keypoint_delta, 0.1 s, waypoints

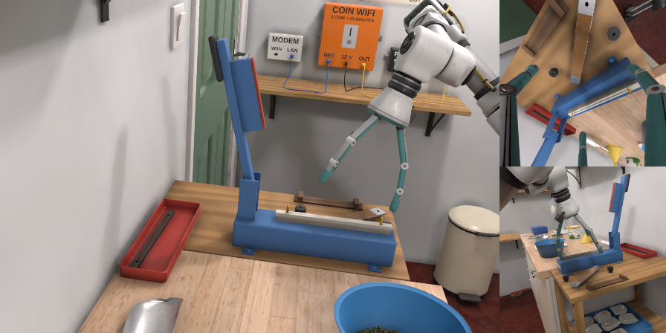R 237 428 970, -37 92 -13, 21 -6 -98, 175, tips 0 -96 200, 84 48 200, -84 48 200. Camera 545, 3 39 92, 100 -8 0

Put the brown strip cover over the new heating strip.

R500499501503500497505504507t500506500i495498500m505497500
